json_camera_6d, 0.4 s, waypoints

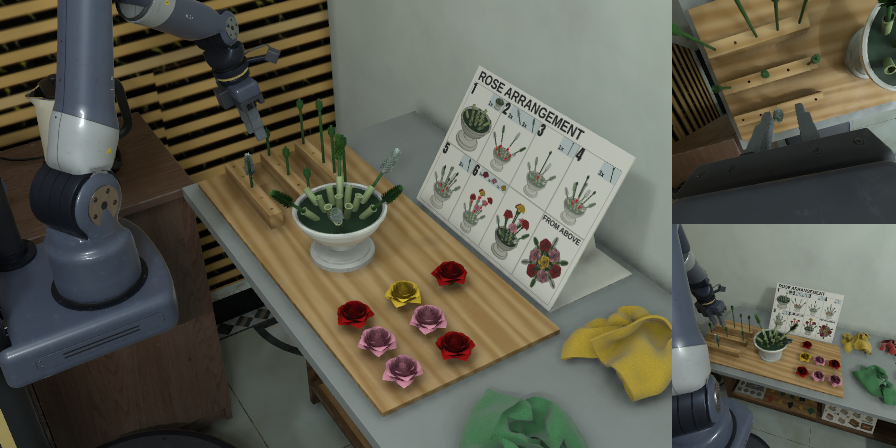R -159 -187 1711, 28 76 58, 48 41 -77, 34. Base. Camera 1841, -6 -81 -58
{"arm": {"position": [-0.159, -0.187, 1.711], "rotation": [0.830, -0.498, 0.252, 0.483, 0.415, -0.771], "gripper": 0.034}, "base": [0.000, 0.000, 0.000]}

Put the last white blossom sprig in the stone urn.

{"arm": {"position": [-0.183, -0.168, 1.731], "rotation": [0.842, -0.489, 0.229, 0.480, 0.483, -0.733], "gripper": 0.034}, "base": [0.000, 0.000, 0.000]}
